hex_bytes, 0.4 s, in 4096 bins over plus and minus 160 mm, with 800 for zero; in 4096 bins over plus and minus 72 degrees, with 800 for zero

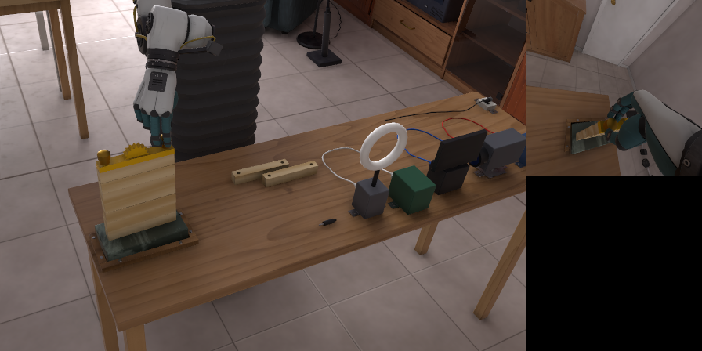R -148 698 958, 1 100 0, -10 0 -100, 19, tips 14 30 124, 24 63 125, 7 64 125, -9 41 57, -21 41 52. Base. Camera 968, 5 63 77, 100 -8 0

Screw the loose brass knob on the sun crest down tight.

8008008007FF804D2CF538008008008008008008008008007F480A7F7800800800800800800
